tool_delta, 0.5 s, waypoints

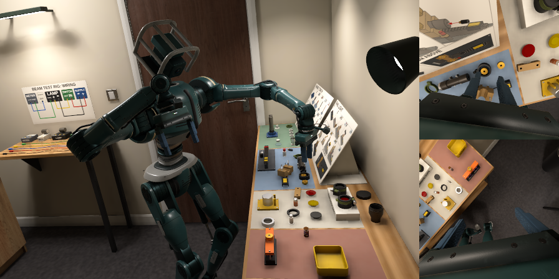R -141 361 985, 20 96 -20, -70 0 -71, 110. L 347 609 1306, -1 100 0, -69 0 -72, 36. Base. Camera 723, -5 34 94, 99 14 0

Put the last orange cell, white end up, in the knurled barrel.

R499500500 L499500500500501500500 B492514340
